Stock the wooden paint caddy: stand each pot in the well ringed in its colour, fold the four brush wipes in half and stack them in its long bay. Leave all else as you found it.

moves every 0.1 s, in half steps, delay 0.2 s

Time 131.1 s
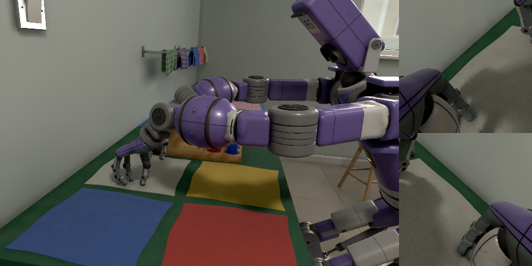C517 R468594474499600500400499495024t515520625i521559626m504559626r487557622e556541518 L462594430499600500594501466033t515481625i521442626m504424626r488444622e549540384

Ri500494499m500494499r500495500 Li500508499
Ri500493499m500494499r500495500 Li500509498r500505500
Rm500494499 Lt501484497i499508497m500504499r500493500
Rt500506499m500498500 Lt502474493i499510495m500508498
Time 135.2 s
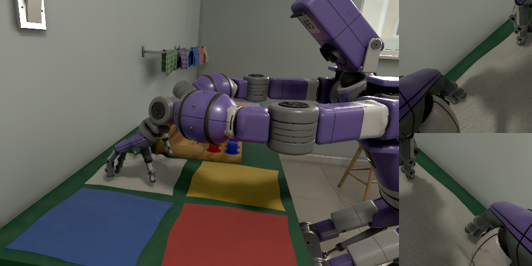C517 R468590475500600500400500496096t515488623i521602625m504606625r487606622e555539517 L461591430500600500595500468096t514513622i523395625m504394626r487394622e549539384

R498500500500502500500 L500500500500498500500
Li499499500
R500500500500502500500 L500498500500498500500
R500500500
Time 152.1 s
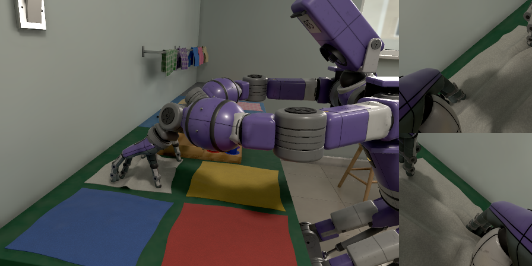C517 R476594473496600501400496502096t515489623i521606624m504606625r487606622e556540526 L465594430496600501596504473096t515512623i521399626m504393625r487393622e551541379

R514500498 L508500497
R514500498 L508500499
R512500497 L506500501t501501500
R512502499e501492508 L506502499
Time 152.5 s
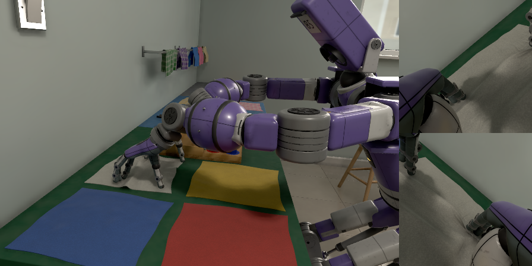C517 R479594473496600501400496502096t515488623i521606624m504606625r487606622e557540528 L467594429496600500596504473096t515512623i521399626m504393625r487393622e552541377

R512500499t500501500 L506502499
R512500499 L508500499
R512500497 L508500499
R510500497 L506500499
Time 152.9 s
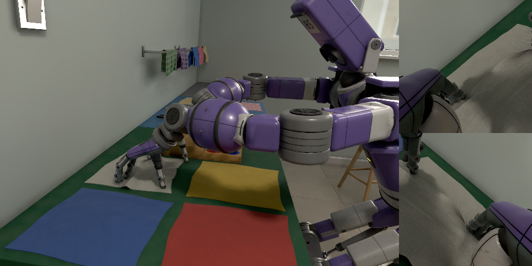C517 R481595473496600501400496502096t516487622i521606624m504606625r487606622e557539530 L468594429496600501596504473096t515512623i521399626m504393625r487393622e553541376

R506500499 L504500498
hold
hold
L500502500
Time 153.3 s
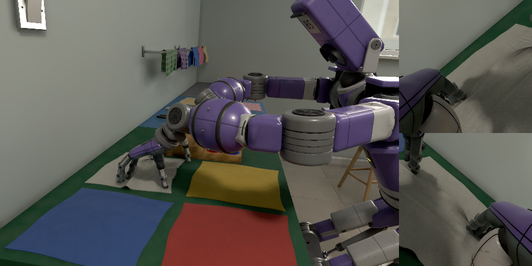C517 R483595472496600501400496502096t516488623i521606624m504606625r487606622e557539531 L470594429496600500596504473096t516512623i521399626m504393625r487393622e554541375

Lt499501499
hold
hold
R500494500t499511502i500492501m500495500r500496500 L500496500t499490502i500502500m500505500r500504500
R498486500500500498500t499517502i500486501m500489500r500490500 L498490500t500484502i500507500m500511500r500510500
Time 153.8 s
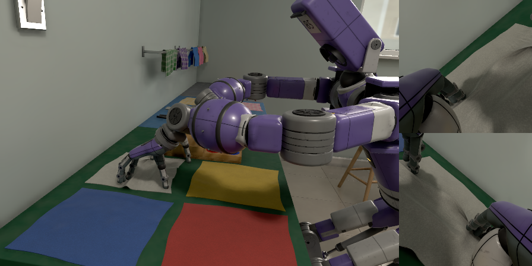C517 R483595472496600501400496502096t516488623i521606624m504606625r487606622e557539531 L470594429496600501596504473096t515513622i521399626m504393625r487393622e554541375

R496480500t500517501i500485501m500487500r500488500 L498484500t500481502i500508499m500512500r500511500
R494478501498500498500t500513500i500488500m500487500r500488500 L498484502500500498500t500486500m500512500r500511500
R490480501498500496500t500512500i500488500m500488500r500488500 L496482502t500488500i500507499m500512500r500511500
R486482502t500507500i500489500m500488500r500488500 L492482503500500498500t500491500i500512500m500512500r500511500
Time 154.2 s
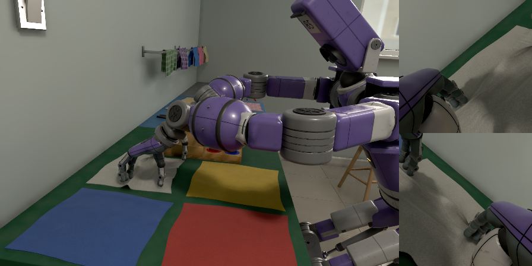C517 R483592472497600501400497502072t515505624i521591625m504594625r487595622e557538530 L469592429496600500596504473075t515496624i521408626m504405625r487404622e554540375

R482486502t500505500i500495500m500494500r500489500 L490482503500500498500t500496500i500512500m500511500r500511500
R477490505i500497500m500495500r500495500 L488486503t500497500i500505500m500505500r500505500
R473494505500500498500t500502500i500498500m500499500r500497500 L484488502500500498500t500495500i500503500r500505500
R473496503t501511499i500493500m500497500 L482494502t501479497i500511499m500505499e488490519
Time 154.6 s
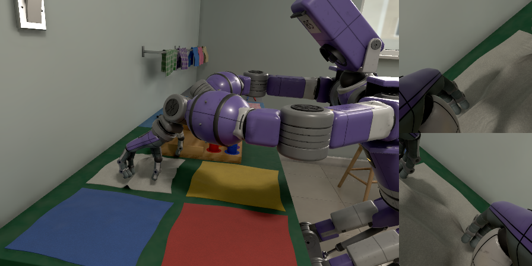C517 R480588473498600500400498502052t515514624i521580625m504582625r487580622e557536529 L468589429498600501596502473052t515486624i521420625m504420625r487418622e553539377

R473496503t500501500i500499500m500499500 L482496502t500499500i500502500m500501500
R475494505t500498500m500498500 L482494502498500500500t500506500m500501500
R477496503i500503500 L483494504
R479498504500500500500 L486496502500500498500
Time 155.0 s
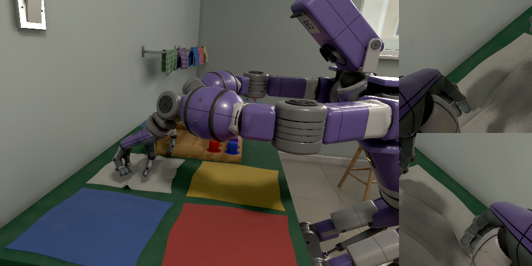C517 R474587473500600500400500502044t515519624i521576625m504580625r487579622e556537524 L464587429499600501596501473038t515477624i521425625m504422625r487421622e551537380

R482498502 L488498501
R484496502 L488498501
R486496500500500500500 L490496503
R488498503 L492496503
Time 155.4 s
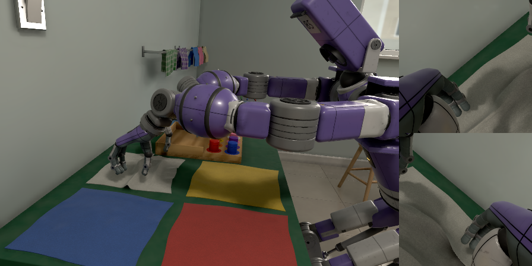C517 R470587474500600500400500502048t515516624i521578625m504579625r487579622e555537520 L461587430500600501596500473048t515485624i521422625m504422625r487421622e549537384

L496498502
hold
hold
hold
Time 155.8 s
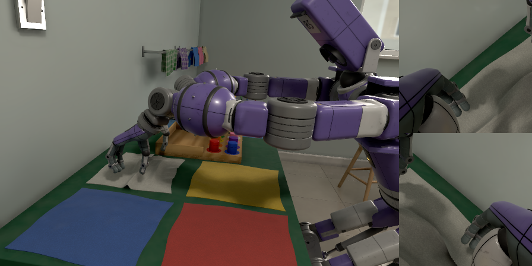C517 R468586474500600500400500502048t515516624i521578625m504579625r487579622e555537517 L460586430500600501596500473048t515485624i521422625m504422625r487421622e548537385

R498506500 L500508500
R498514500 L498514500
R498520500 L498520500500500502500
R498522502500500502500 L498520500
R500522500 L500522500
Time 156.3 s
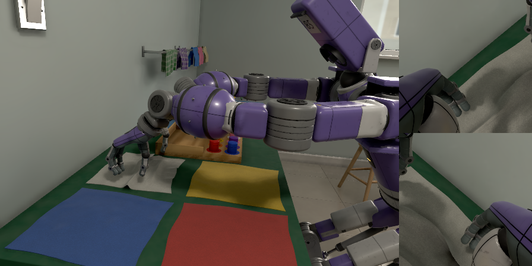C517 R468588474500600500400500502048t515516624i521578625m504579625r487579622e555538517 L460588430500600500596500473048t515485624i521422625m504422625r487421622e548538385

R500520500500500502500 L500522500500500502500
R498516500e500502498 L500518502
R498514500500500502500 L500514500
R500510500 L498510500
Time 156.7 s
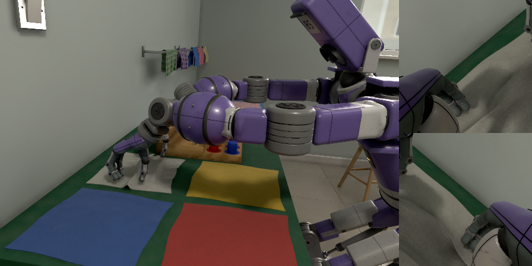C517 R468592474499600500400499502048t515516624i521578625m504579625r487579622e555540517 L460592430498600500596502472048t515485624i521422625m504422625r487421622e548540385

R500510502 L498510500
hold
hold
hold
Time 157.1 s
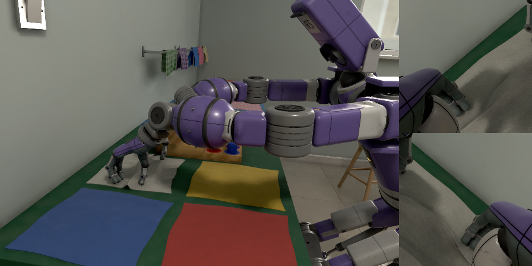C517 R468594475498600500400498502048t515515624i521578625m504579625r487579622e555541517 L459594430498600500596502472048t515485624i521422625m504422625r487421622e548541386

Rt499500500
Rt499503500i500497500m500497500r500497500 Lt500497500i500502500m500502500r500503500
R498502500t500505500i500495500m500495500r500495500 L498500500t500495500i500505500m500504500r500506500
R496502500t500505500i500495500r500495500 L496500500m500504500
R492502501i500495500m500495500r500495500 L494500501t500496500i500505500m500504500r500506500
R492502501t500505500i500495500m500495500r500495500 L494502501t500496500i500505500m500504500r500506500
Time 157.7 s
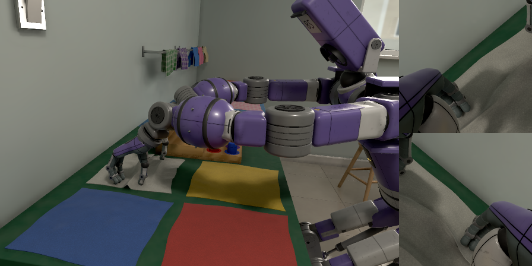C517 R468594475498600500400498502045t515516624i521575625m504576625r487576622e555541517 L459594430498600500596502472044t515483624i521424625m504424625r487424622e548541386

R492502501i500495500m500495500r500495500 L494500501i500505500m500504500r500506500
R494502501t500505500i500495500m500495500r500495500 L494500501t500497500i500505500m500504500r500506500
R494502501t500506500i500495500m500495500r500495500 L492500501t500496500i500505500m500504500r500506500
R494502501i500495500m500495500r500495500 L492500501t500496500i500505500m500504500r500506500
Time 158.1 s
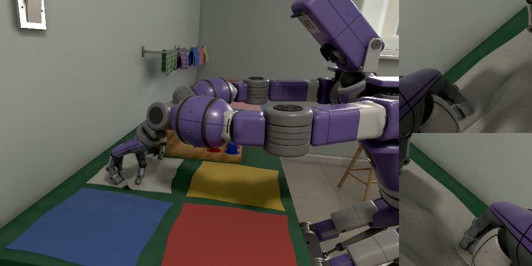C517 R466594475498600500400498502036t515518625i521568625m504569625r487569622e555541515 L458594430498600500596502473033t515478624i521432625m504430625r487433622e548541387

R492502501t500507500i500495500m500495500r500495500 L494500501t500496500i500505500m500504500r500506500
R492502501t500508499i500495500m500495500r500495500 L494500501t500496500i500505500m500504500r500506500
R492502501t500508499i500494500m500495500r500495500 L494500501t500496500i500505500m500504500r500506499
R494502501t500508499i500494500m500495500r500494500 L494500501t500496500i500505500m500504500r500506499
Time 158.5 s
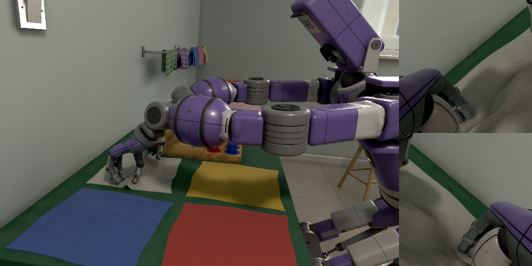C517 R465594475498600500400498502026t515521625i521562626m504563625r487563622e555541514 L457594431498600500596502472023t515474624i521438625m504435625r487440622e547541388

R494502501t500506500i500494500m500495500r500494500 L494500501t500496500i500505500m500504500r500506500
R494500501t500505500i500494500m500495500r500494500 L494500501t500495500i500505500m500504500r500505500
Rt499505500i500494500m500495500r500494500 Lt500495500i500505500m500504500r500505500
Rt499506500i500493499m500495500r500494500 Lt500495500i500506500m500504500r500505500
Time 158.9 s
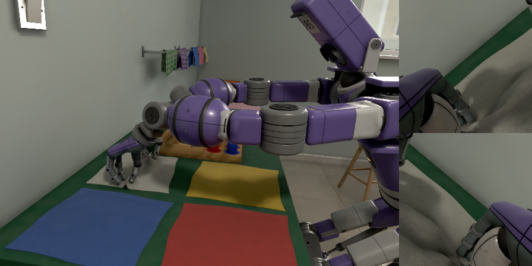C517 R464594475498600500400498502013t516528625i521555626m504557625r487556622e555541511 L456594431498600500596502472013t515470624i521444626m504440625r487448622e546542390

Rt499507500m500494500r500494500 Lt500495500i500506499m500505500
Rt499508499m500494499 Lt500495500i500506498m500505500
Rt499505499i500498500 Lt500494500i500504499m500505500
Rt501521493i499489496m501494497 Lt500498499m500505500
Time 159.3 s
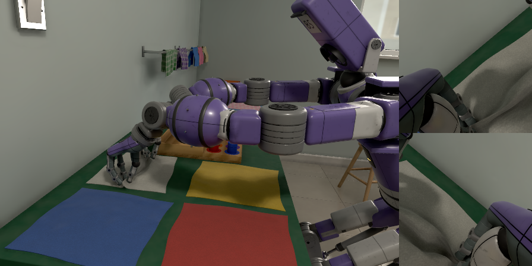C517 R464594475498600500400498502005t516531626i521549625m504552627r487548622e555541511 L455594431498600500596502472003t515465625i521450626m504445625r487453622e546542390

Rt503536484i498480490m501490494 Lm500505500
Rt506546475i496473485m501487492 Lt500495499i500502499m500500499
Rt505542476 Lt501479493i499510496m500503498
Lt504464484i498518491m501507495
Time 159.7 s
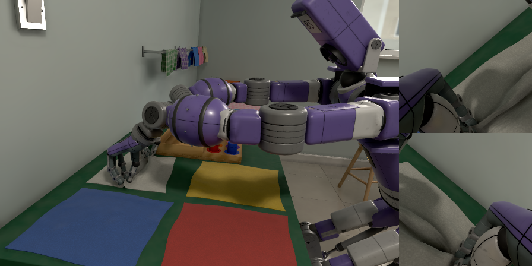C517 R464593475498600500400498502000t516536624i521550626m504548625r487547622e555541511 L455594431498600500596502472000t515466625i521451625m504451625r487453622e546542390

Lt506456475i496525486m501510494
Rm501489494
Lt506458475i497526486
hold
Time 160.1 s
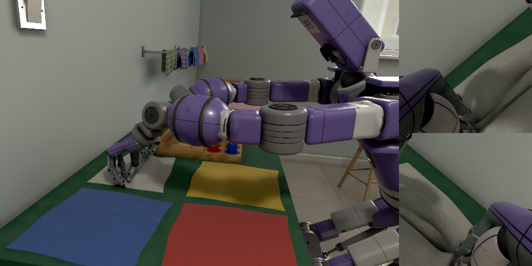C517 R464593475498600500400498502000t516537624i522551626m504548624r487547622e555541511 L455594431498600500596502472000t515461625i521449626m504451624r487453622e546542390

Rt505541476m503490494
R500504500 L498500498t506458475i496528485m501511494
R500498500 L498494498
R500490498 L500488498
R500482498m502489494 L502480500t506457475
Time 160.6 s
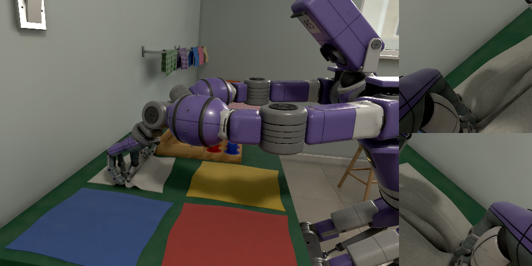C517 R463593475498600500400498502000t517538624i522551626m503547624r487547622e555541510 L455594431498600500596502472000t516461624i522449626m505452624r487453622e546542390

R502474500 L502474500
R502470500 L504470498
R502468500 L506468499
R502468498 L506468499e505478491
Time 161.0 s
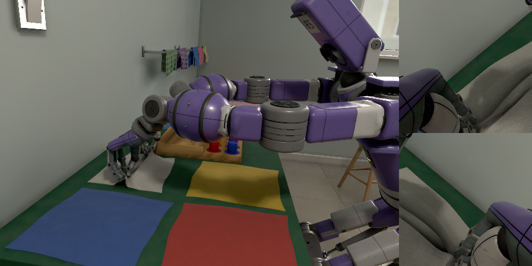C517 R464589475498600500400498502000t517538624i522551626m505547625r487547622e555540511 L456589431498600500596502472000t516461625i522449626m506451624r487453622e546540390

R504468500 L506470501
R504470500 L506472501
R504474500 L506474501
R502478500 L504476498
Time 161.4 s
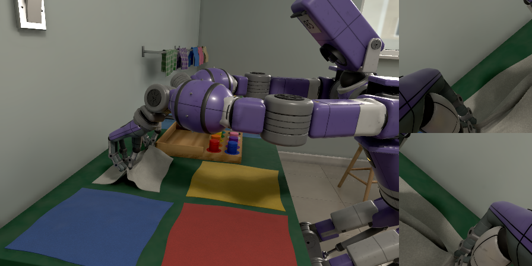C517 R464584475498600500400498502000t517538624i522551626m505547625r487547622e555536512 L457584431498600500596502472000t516460625i522449626m506451624r487453622e547536388

R502480500 L504480498
R502484500 L504484498
R502490500 L502490500
R500496500
